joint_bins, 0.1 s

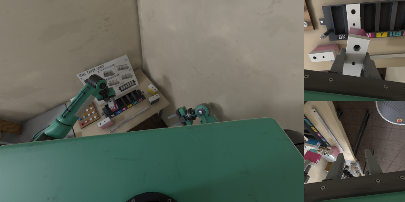R joints -21 24 -5 130 -121 86 -101, 316 -159 185, 4 67 -74, -82 -40 -41, 44. L joints 24 36 -35 108 44 -105 54, 505 251 188, -1 1 -100, 24 -97 -1, 36. Torso joints 856. Base. Head -6 61. Camera 120 -6 829, 49 -5 -87, -11 -99 0

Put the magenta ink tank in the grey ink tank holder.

128 128 128 128 128 128 128 101 134 119 126 112 123 132 135 0 129 128 128 128 128 128
